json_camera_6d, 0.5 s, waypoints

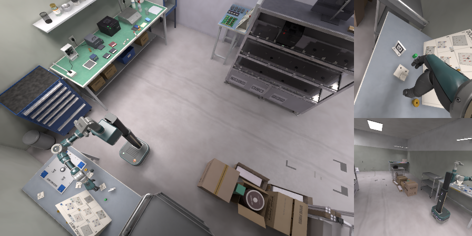R -824 678 1479, -1 41 91, 60 73 -32, 76, tips 15 1 124, 24 93 125, 6 92 126, -10 41 66, -21 39 59. Base. Camera 2585, 1 -42 -91
{"arm": {"position": [-0.824, 0.678, 1.479], "rotation": [0.799, -0.545, 0.254, 0.601, 0.732, -0.322], "gripper": 0.076, "thumb": [0.015, 0.001, 0.124], "index": [0.024, 0.093, 0.125], "middle": [0.006, 0.092, 0.126], "ring": [-0.010, 0.041, 0.066], "little": [-0.021, 0.039, 0.059]}, "base": [0.000, 0.000, 0.000]}

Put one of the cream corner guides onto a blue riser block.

{"arm": {"position": [-0.791, 0.710, 1.493], "rotation": [0.824, -0.510, 0.245, 0.566, 0.751, -0.341], "gripper": 0.077, "thumb": [0.015, 0.002, 0.124], "index": [0.024, 0.093, 0.125], "middle": [0.006, 0.092, 0.126], "ring": [-0.010, 0.041, 0.066], "little": [-0.021, 0.039, 0.059]}, "base": [0.000, 0.000, 0.000]}
